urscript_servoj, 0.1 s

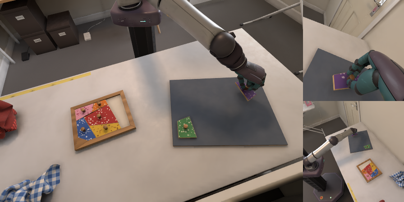R joints -28 69 38 52 -2 30 -49, 520 580 70, 2 15 -99, 11 98 15, 7, tips 15 32 124, 24 53 125, 6 56 125, -10 40 60, -21 40 54. Torso joints 647. Camera 982 320 614, -53 -17 -83, -17 98 -9
servoj([-0.4878, 1.2087, 0.6594, 0.9076, -0.0388, 0.5256, -0.8637])
rq_move(235)
set_thumb([0.015, 0.032, 0.124])
set_index([0.024, 0.053, 0.125])
set_middle([0.006, 0.056, 0.125])
set_ring([-0.010, 0.040, 0.060])
set_little([-0.021, 0.040, 0.054])
set_torso([0.647])

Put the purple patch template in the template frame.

servoj([-0.4738, 1.0854, 0.5381, 1.1005, -0.0115, 0.3419, -0.6717])
rq_move(255)
set_thumb([0.016, 0.042, 0.121])
set_index([0.022, 0.047, 0.123])
set_middle([0.006, 0.051, 0.123])
set_ring([-0.010, 0.041, 0.058])
set_little([-0.021, 0.040, 0.053])
